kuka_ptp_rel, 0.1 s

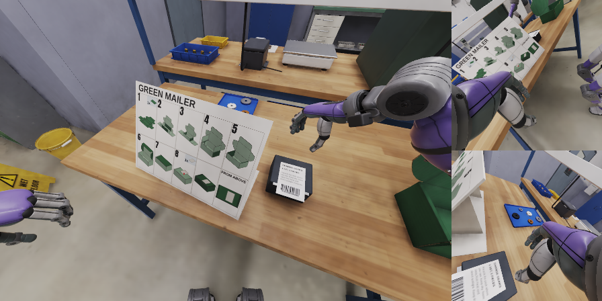R joints 70 66 -34 125 66 -74 26, 478 -224 168, -1 3 -100, 92 38 1, 61, tips 15 9 124, 21 84 125, 4 85 125, -13 85 122. L joints 75 127 -76 130 140 -41 -81, 250 371 134, 0 0 -100, -57 82 0, 42, tips 15 -18 124, 21 -75 125, 4 -75 126, -13 -76 122. Torso joints 402. Base. Head 0 50. Camera 174 0 477, 64 0 -77, 0 -100 0

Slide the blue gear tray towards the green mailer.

R: PTP_REL {A1 1.41, A2 -3.67, A3 -1.23, A4 -4.43, A5 -2.70, A6 -0.26, A7 0.08}
R: GRIP(60.5)
